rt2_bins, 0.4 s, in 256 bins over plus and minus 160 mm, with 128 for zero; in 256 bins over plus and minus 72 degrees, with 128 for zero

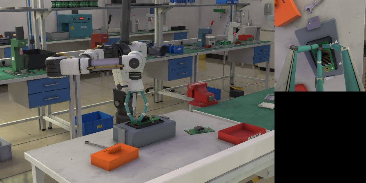R 390 -322 108, 0 0 -100, -60 80 0, 16, tips 0 -14 199, 12 7 199, -15 5 199. Base. Camera 1605 -1598 671, -67 71 -23, 73 68 -1

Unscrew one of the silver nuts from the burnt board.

0 128 128 128 128 128 76 239 128 130 129 125 125 128 131 130 129 128 128 128
